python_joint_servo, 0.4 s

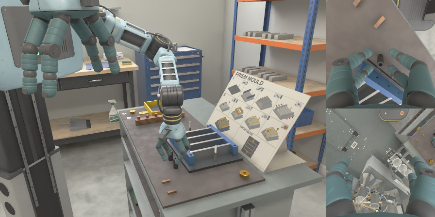R joints -43 133 60 104 -59 90 138, 429 -195 456, 0 0 -100, 0 100 0, 112, tips 19 -66 131, 19 66 131, -19 66 131, -19 -66 131. L joints 54 49 -89 103 -120 71 -120, 390 207 69, 0 0 -100, -100 -1 0, 29, tips 19 22 131, 19 -23 131, -19 -22 131, -19 23 131. Torso joints 889. Base. Camera 709 -457 539, -44 82 -37, 89 46 -3
right.servo_j([-0.752, 2.316, 1.043, 1.815, -1.026, 1.564, 2.415])
right.gripper.move(0.112)
right.move_thumb(0.019, -0.066, 0.131)
right.move_index(0.019, 0.066, 0.131)
right.move_middle(-0.019, 0.066, 0.131)
right.move_ring(-0.019, -0.066, 0.131)
left.servo_j([0.949, 0.861, -1.558, 1.806, -2.094, 1.244, -2.093])
left.gripper.move(0.029)
left.move_thumb(0.019, 0.022, 0.131)
left.move_index(0.019, -0.023, 0.131)
left.move_middle(-0.019, -0.022, 0.131)
left.move_ring(-0.019, 0.023, 0.131)
torso.move(0.889)
base.move(0.000, 0.000, 0.000)

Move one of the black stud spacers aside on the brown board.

left.servo_j([0.919, 0.830, -1.573, 1.735, -2.111, 1.202, -2.113])
left.gripper.move(0.030)
left.move_thumb(0.019, 0.023, 0.131)
